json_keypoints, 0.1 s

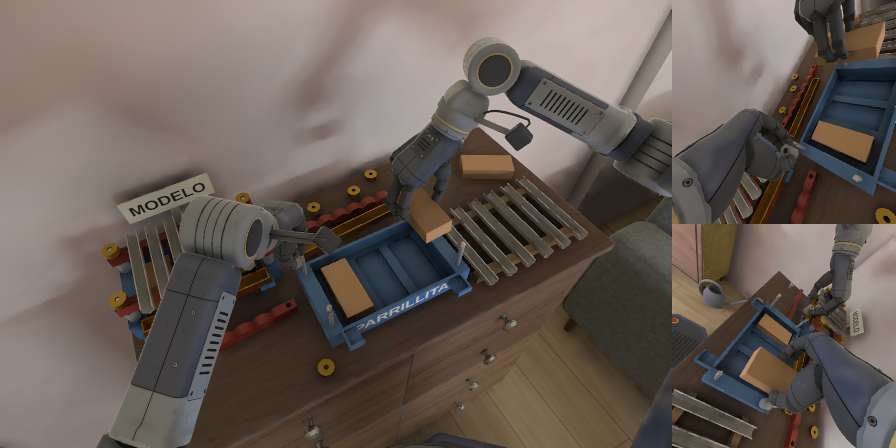R 449 -107 1058, 0 -7 -100, 9 99 -7, 45, tips 15 16 124, 24 76 125, 6 76 125, -10 43 56, -22 41 51. L 486 117 1051, 0 0 -100, -75 66 0, 10, tips 16 -33 124, 24 -59 125, 6 -58 125, -10 -42 56, -22 -42 51. Base. Camera 115 224 1588, 56 -28 -78, -53 -85 -7
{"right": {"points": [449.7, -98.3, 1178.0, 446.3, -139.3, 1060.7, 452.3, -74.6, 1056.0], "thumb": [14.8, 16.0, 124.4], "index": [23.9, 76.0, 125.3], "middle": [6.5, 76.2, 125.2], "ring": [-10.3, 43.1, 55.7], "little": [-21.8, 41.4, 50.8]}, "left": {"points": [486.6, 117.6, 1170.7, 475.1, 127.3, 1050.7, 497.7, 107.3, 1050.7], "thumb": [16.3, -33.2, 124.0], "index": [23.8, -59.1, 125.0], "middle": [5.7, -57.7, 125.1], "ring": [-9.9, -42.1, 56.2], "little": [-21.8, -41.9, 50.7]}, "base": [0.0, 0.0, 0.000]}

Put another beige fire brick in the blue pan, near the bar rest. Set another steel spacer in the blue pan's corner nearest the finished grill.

{"right": {"points": [429.2, -78.5, 1142.5, 426.1, -113.2, 1024.9, 430.7, -63.2, 1020.9], "thumb": [16.2, 38.1, 120.2], "index": [22.7, 64.3, 123.1], "middle": [6.1, 65.4, 122.1], "ring": [-10.6, 43.5, 55.5], "little": [-21.4, 41.3, 50.8]}, "left": {"points": [497.1, 105.8, 1179.2, 489.0, 111.6, 1059.2, 504.7, 99.3, 1059.2], "thumb": [16.3, -52.8, 116.9], "index": [21.9, -50.1, 121.6], "middle": [6.1, -48.1, 120.3], "ring": [-10.4, -41.6, 56.8], "little": [-21.4, -41.9, 50.5]}}
